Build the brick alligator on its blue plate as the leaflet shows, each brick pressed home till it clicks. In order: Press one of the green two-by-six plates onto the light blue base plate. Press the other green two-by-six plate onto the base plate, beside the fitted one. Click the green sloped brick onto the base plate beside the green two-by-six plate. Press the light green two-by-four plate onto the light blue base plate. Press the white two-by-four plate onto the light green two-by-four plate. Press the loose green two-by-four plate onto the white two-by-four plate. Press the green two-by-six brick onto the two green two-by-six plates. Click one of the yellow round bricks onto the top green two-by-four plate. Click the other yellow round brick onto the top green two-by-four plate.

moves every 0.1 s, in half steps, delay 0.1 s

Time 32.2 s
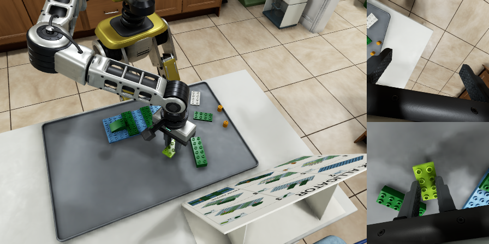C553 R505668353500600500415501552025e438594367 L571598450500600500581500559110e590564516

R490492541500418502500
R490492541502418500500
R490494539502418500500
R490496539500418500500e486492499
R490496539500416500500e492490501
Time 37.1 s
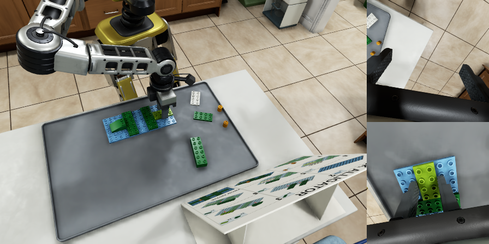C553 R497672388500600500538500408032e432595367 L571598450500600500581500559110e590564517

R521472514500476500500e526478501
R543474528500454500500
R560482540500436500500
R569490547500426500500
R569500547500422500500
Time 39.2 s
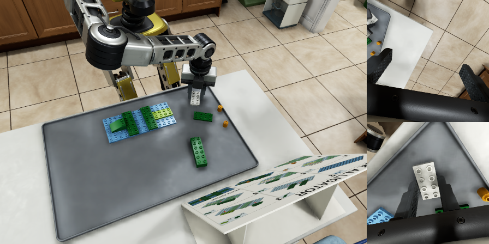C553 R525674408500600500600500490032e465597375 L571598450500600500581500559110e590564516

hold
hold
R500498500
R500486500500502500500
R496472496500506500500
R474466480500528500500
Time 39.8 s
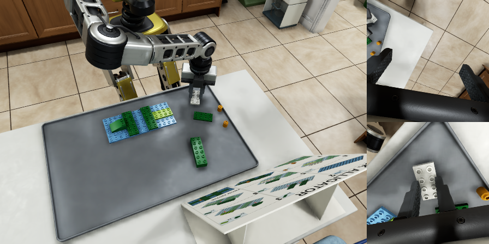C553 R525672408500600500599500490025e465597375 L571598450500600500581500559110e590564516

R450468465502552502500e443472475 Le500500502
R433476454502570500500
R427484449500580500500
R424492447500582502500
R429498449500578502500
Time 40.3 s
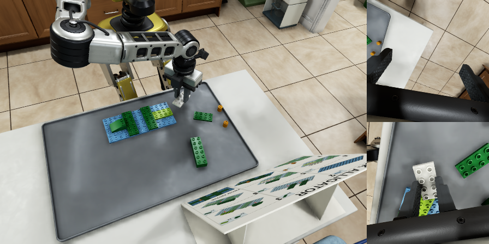C553 R510666398501600500578500438025e449591369 L571598450500600500581500559110e590564517

R440504458500566500500
R453508469500552500500
R468512479500534502500
R483514488498518502500
R493510495498508500500
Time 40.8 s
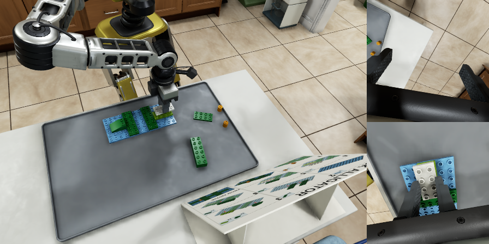C553 R497667389500600500540500408025e432592367 L571598450500600500581500559110e590564517

R498504498500502500500
hold
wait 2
R500502500
R500506500
R500508500
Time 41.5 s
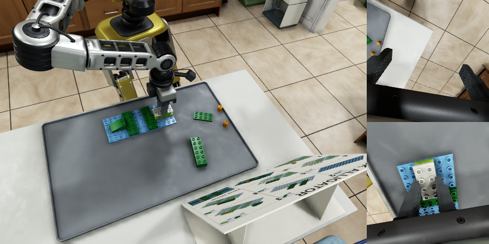C553 R497668388500600500539500408025e431593367 L571598450500600500581500559110e590564517

R500508500
R500508500
R500506500
hold
R500502500
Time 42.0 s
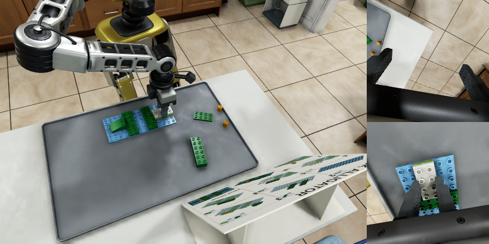C553 R497670388500600500539500408025e431594367 L571598450500600500581500559110e590564516

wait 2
R500508500
R500514500
R500520500
R500526500
R500528500
R500526500e504506500
hold
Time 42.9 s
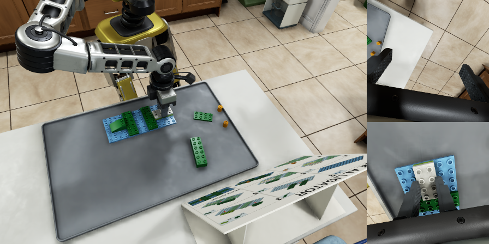C553 R497671388500600500538500408025e432594367 L571598450500600500581500559110e590564517

hold
hold
hold
R500512500
R500502500500500500510
R500498500500500500507
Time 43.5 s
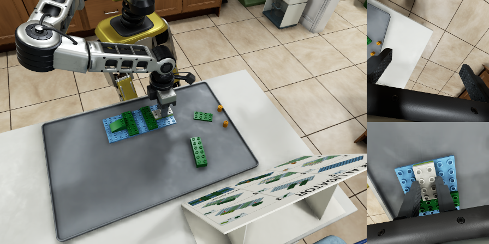C553 R497671388500600500538500408025e432594367 L571598450500600500581500559110e590564517

hold
hold
R500498500
R500488500
R504478500500502500500
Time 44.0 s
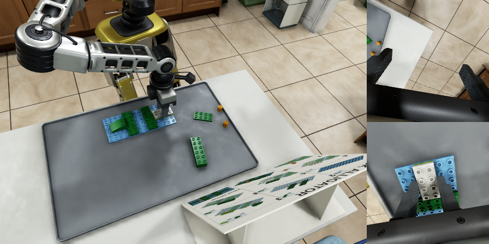C553 R497671388500600500538500408032e432594367 L571598450500600500581500559110e590564517

R528474499500512500500
R554476499500522500500
R574484499500528500500
R582494498500534500500
R584502498500536500500
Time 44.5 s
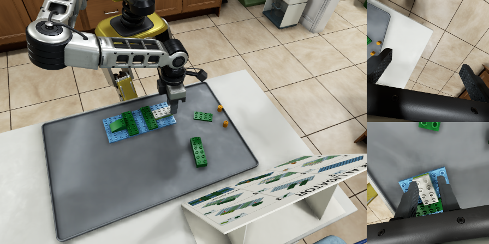C553 R507665388500600500525500403032e440592367 L571598450500600500581500559110e590564517

R584506498500534500500e578504518
R578512498500530498500
R566516499500526498500
R548522499500520500500
R534526499500514500500
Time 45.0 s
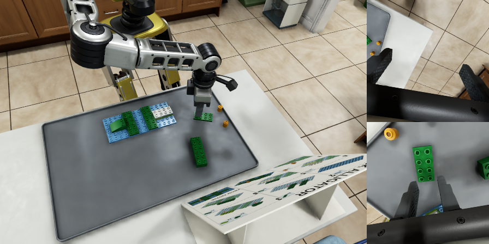C553 R528668388500600500496500400032e460594372 L571598450500600500581500559110e590564517

R516526500
R504518500498502498500
R500508500
R500504500
hold
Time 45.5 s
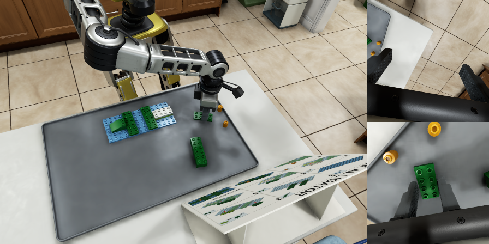C553 R532673387500600500489500401032e464597374 L571598450500600500581500559110e590564517

hold
R496504502500504500500
R494510503500506500500
hold
R498504500
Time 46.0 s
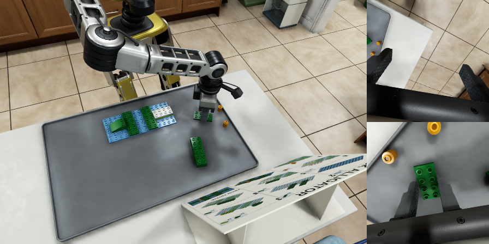C553 R532674388500600500487500401032e464598374 L571598450500600500581500559110e590564517

hold
R500500500500500500469
R500500500
hold
hold
R500492500
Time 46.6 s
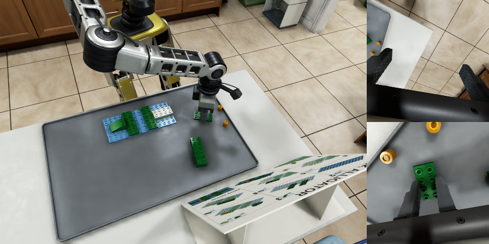C553 R531674388500600500486500401025e464598374 L571598450500600500581500559110e590564517

R498478500
R482468500500492500500
R454466501502480500500
R430468501502470500500
R418476500500464500500
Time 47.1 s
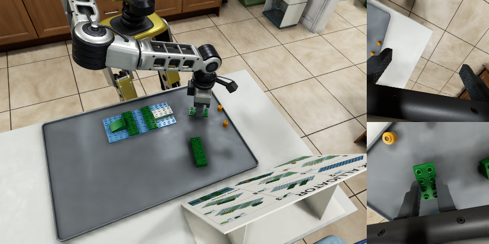C553 R525668388501600500496500400025e459595372 L571598450500600500581500559110e590564517

R414484501500462502500
R414490503500462502500
R420496502500464502500
R432502501500470502500
R450508501500478502500
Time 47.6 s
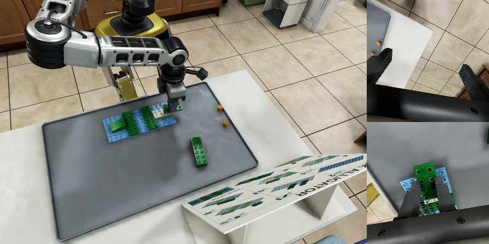C553 R503664388500600500530500405025e438591367 L571598450500600500581500559110e590564517

R468512501500486500500
R484512500500492500500
hold
R500502500
hold
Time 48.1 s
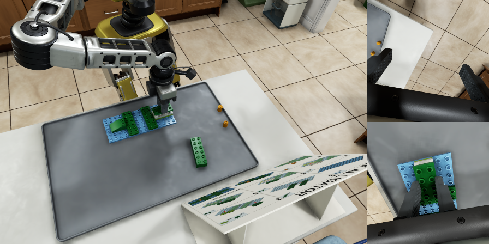C553 R497667388500600500539500408025e431592367 L571598450500600500581500559110e590564517

hold
R500502500
R500506502
R500508502
R500508500
R500508498
R500506500
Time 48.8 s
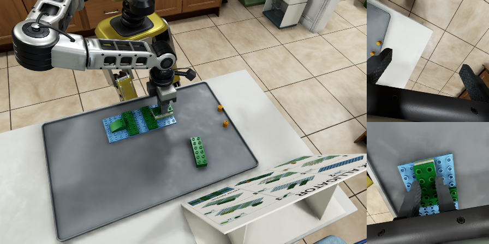C553 R497668389500600500539500408025e431593367 L571598450500600500581500559110e590564517

R500504500
hold
hold
R500508500e502498500
R500516500e504500500
R500522500
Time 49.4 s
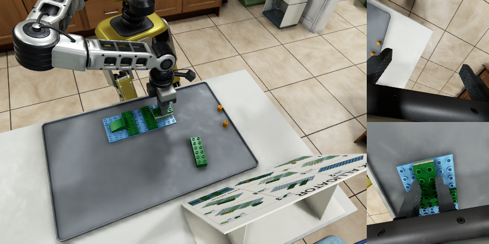C553 R497669388500600499539499408025e431593367 L571598450500600500581500559110e590564517

R500526500
R500530500
R500526500
R500526500
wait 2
R500512500502500500500
R500502500502500500510
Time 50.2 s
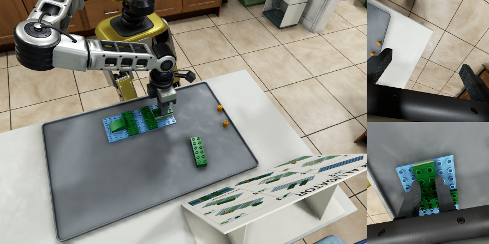C553 R497670388500600499539499408025e432593367 L571598450500600500581500559110e590564517

R500498500502500500507
hold
R500486500
R504474496500496500500
R516468478500478500500
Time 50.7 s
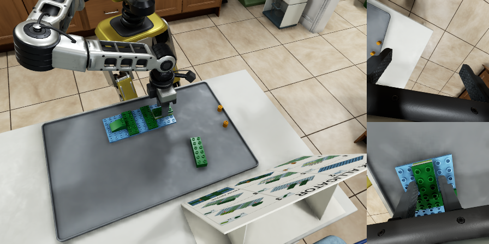C553 R497669388500600500539500408035e431592367 L571598450500600500581500559110e590564517

R532470457500456500500
R546476439500436500500
R553486430500426500500
R557494426500422500500
R557500426500422500500
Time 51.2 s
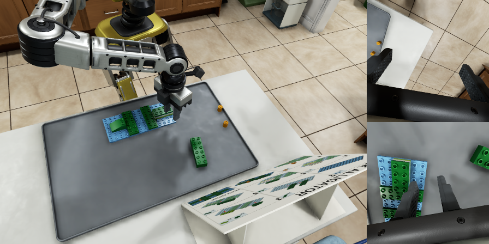C553 R506662376500600500574500432032e436590367 L571598450500600500581500559110e590564516

R555504428498422500500
R551508431498424500500
R548512437500432498500
R541516446500442498500
R530524459498456500500
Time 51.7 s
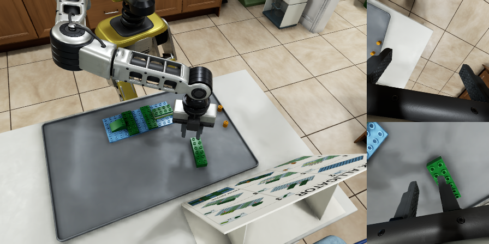C553 R520663358500600501600500494032e450594369 L571598450500600500581500559110e590564516

R519528472498470500500
R511526485
R504520496
R500512500500498500500
R500504500500498500500
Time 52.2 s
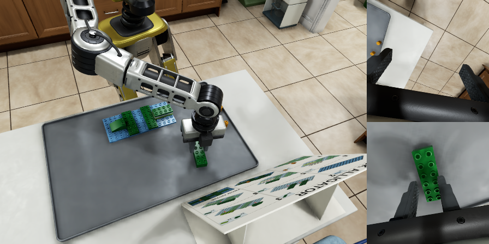C553 R525669351500600500599500517032e458599371 L571598450500600500581500559110e590564516

R500500500
hold
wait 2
R502504504
R505510508
hold
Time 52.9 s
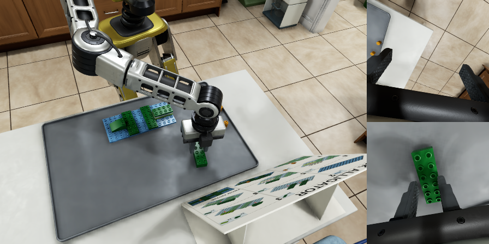C553 R525670352500600500598500518032e458599371 L571598450500600500581500559110e590564517

R502504502500500500468
R500502500
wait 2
R500500500
R500488500
R494472505500504500500
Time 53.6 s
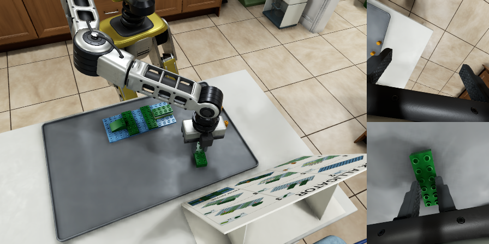C553 R526671352500600500598500518025e458599372 L571598450500600500581500559110e590564517

R468460519500526500500e458464484
R439456536500550500500
R414464549500570500500
R403472558500580500500
R399480560502584500500
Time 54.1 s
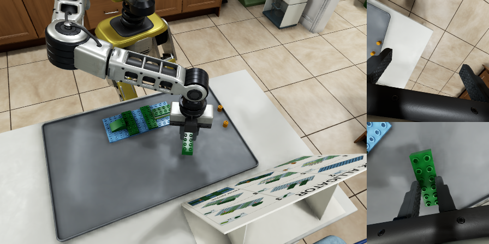C553 R514662359500600500599500486025e444591368 L571598450500600500581500559110e590564516

R399486560502584500500
R399492560502582502500
R405498558500578502500
R418506548500568502500
R436510539502554500500e443500516
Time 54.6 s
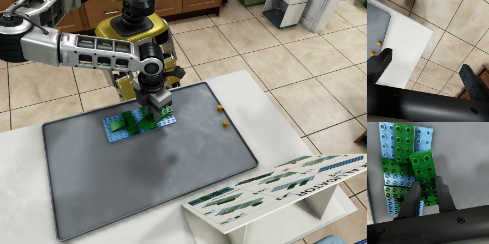C553 R488659375500600500563499422025e418589369 L571598450500600500581500559110e590564516

R458514524502534500500e467502511
R479514514500518500500
R492512505
hold
R500500500
